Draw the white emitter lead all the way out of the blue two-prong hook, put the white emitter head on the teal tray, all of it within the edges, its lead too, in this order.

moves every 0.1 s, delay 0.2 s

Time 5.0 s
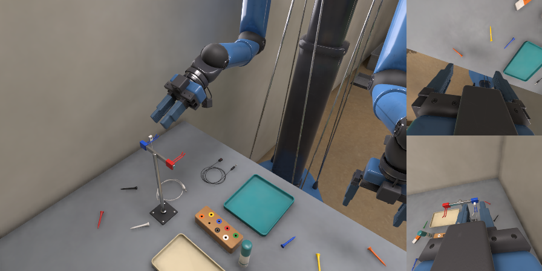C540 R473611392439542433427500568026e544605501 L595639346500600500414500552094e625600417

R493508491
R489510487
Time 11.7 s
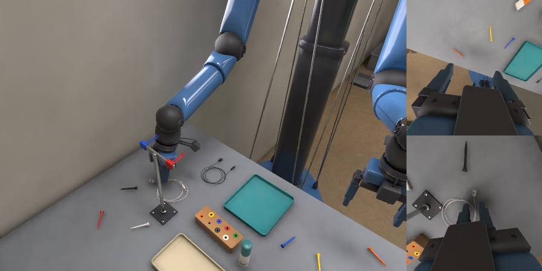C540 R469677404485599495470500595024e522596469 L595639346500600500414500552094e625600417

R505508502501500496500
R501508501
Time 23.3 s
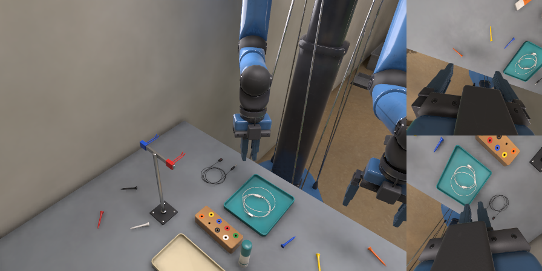C540 R534647397501598483400500496018e543604485 L595639346500600500414500552094e625600417

hold
hold
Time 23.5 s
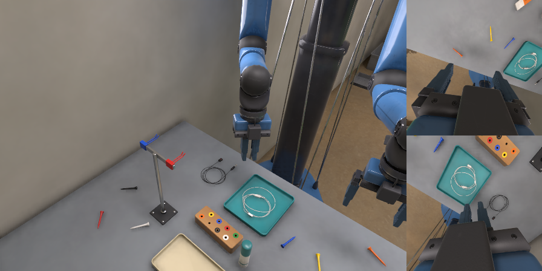C540 R534647397501598483400500496018e543604485 L595639346500600500414500552094e625600417

hold
hold
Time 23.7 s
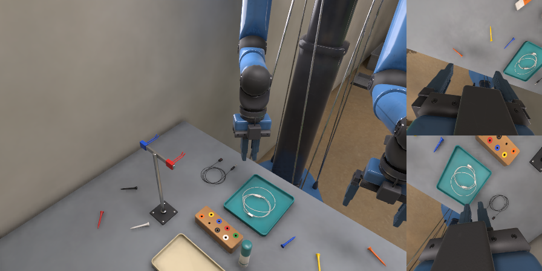C540 R534647397501598483400500496018e543604485 L595639346500600500414500552094e625600417

hold
hold
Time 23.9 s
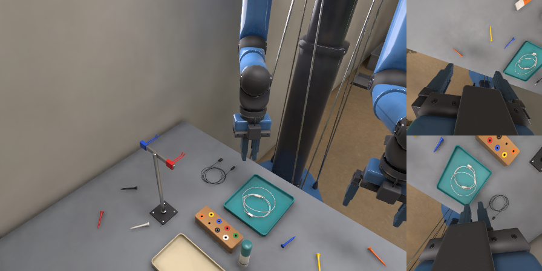C540 R534647397501598483400500496018e543604485 L595639346500600500414500552094e625600417

hold
hold
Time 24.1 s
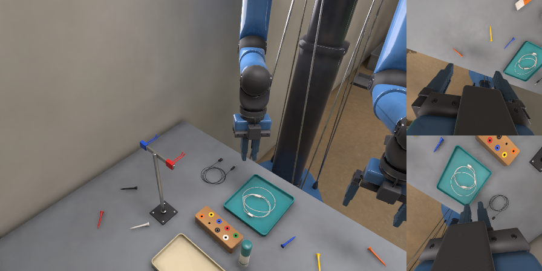C540 R534647397501598483400500496018e543604485 L595639346500600500414500552094e625600417

hold
hold
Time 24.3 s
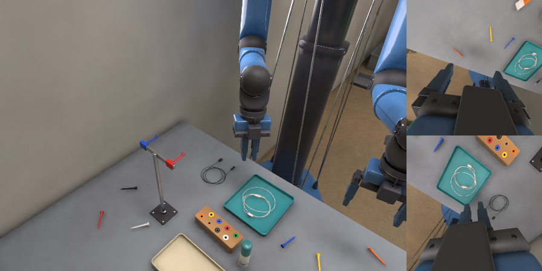C540 R534647397501598483400500496018e543604485 L595639346500600500414500552094e625600417

hold
hold
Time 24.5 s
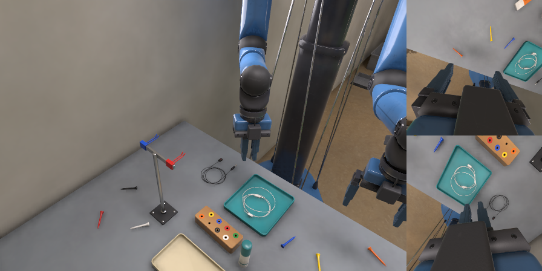C540 R534647397501598483400500496018e543604485 L595639346500600500414500552094e625600417

hold
hold
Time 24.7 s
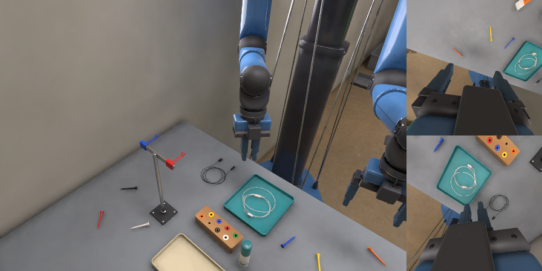C540 R534647397501598483400500496018e543604485 L595639346500600500414500552094e625600417

hold
hold
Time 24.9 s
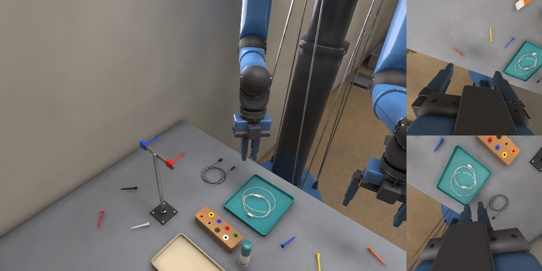C540 R534647397501598483400500496018e543604485 L595639346500600500414500552094e625600417

hold
hold
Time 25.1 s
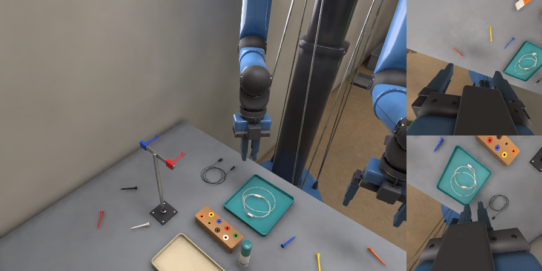C540 R534647397501598483400500496018e543604485 L595639346500600500414500552094e625600417

hold
hold
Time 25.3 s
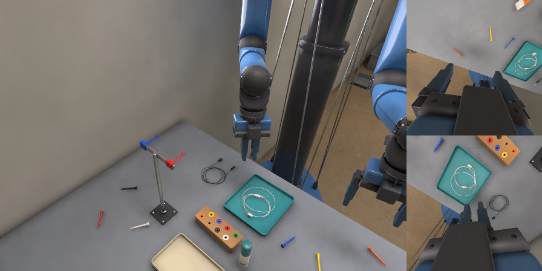C540 R534647397501598483400500496018e543604485 L595639346500600500414500552094e625600417

done
